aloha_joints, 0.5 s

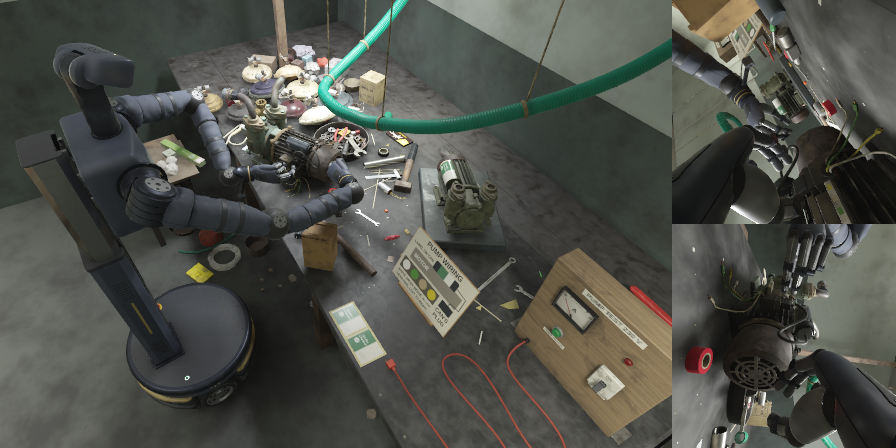R joints 57 19 -47 36 128 -61 -154, 738 -103 893, 74 50 -46, -43 87 24, 26, tips 15 26 125, 24 67 125, 6 67 126, -10 41 66, -21 39 59. L joints 73 24 -124 104 -38 -75 38, 576 41 886, 96 27 -6, -27 96 -4, 37, tips 17 -19 125, 24 -71 125, 6 -72 125, -10 -40 64, -21 -39 59. Torso joints 691. Base. Camera 33 -1117 1932, 37 57 -73, 83 -55 0
[1.270, 0.417, -2.165, 1.813, -0.664, -1.306, 0.667, 0.39, 0.017, -0.019, 0.125, 0.024, -0.071, 0.125, 0.006, -0.072, 0.125, -0.010, -0.040, 0.064, -0.021, -0.039, 0.059, 0.995, 0.332, -0.813, 0.629, 2.238, -1.063, -2.696, 0.27, 0.015, 0.026, 0.125, 0.024, 0.067, 0.125, 0.006, 0.067, 0.126, -0.010, 0.041, 0.066, -0.021, 0.039, 0.059, 0.691, 0.000, 0.000, 0.000]

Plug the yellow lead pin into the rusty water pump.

[1.347, 0.498, -2.149, 2.034, -0.401, -1.128, 0.647, 0.36, 0.016, -0.022, 0.125, 0.024, -0.071, 0.125, 0.007, -0.071, 0.125, -0.010, -0.040, 0.066, -0.021, -0.039, 0.059, 0.994, 0.333, -0.813, 0.632, 2.238, -1.061, -2.694, 0.27, 0.015, 0.027, 0.125, 0.024, 0.067, 0.125, 0.006, 0.067, 0.126, -0.010, 0.041, 0.066, -0.021, 0.039, 0.059, 0.691, 0.000, 0.000, 0.000]
